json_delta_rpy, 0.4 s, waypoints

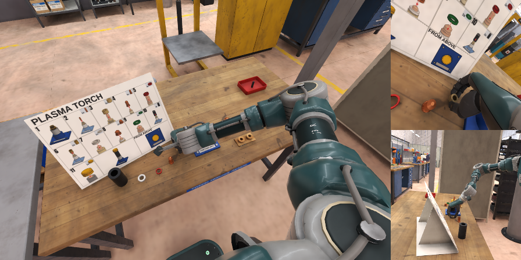R 506 -123 18, 0 0 -100, 100 0 0, 15, tips 15 32 124, 24 63 125, 6 62 125, -10 40 62, -21 40 56. Base. Head -24 53. Camera 122 -34 658, 55 -24 -80, -40 -92 0

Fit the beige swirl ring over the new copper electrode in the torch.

{"arm": {"position": {"x": -0.3, "y": -2.4, "z": 6.9}, "grip": 0.01, "thumb": {"thumb_x": 0.7, "thumb_y": 9.6, "thumb_z": -2.8}, "index": {"index_x": -0.9, "index_y": -5.6, "index_z": -1.5}, "middle": {"middle_x": -0.3, "middle_y": -5.5, "middle_z": -1.9}, "ring": {"ring_x": 0.0, "ring_y": -0.1, "ring_z": -4.0}, "little": {"little_x": 0.6, "little_y": 0.7, "little_z": -2.2}}, "base": {"forward": 0.1, "left": -0.1, "turn_left": 0.0}}
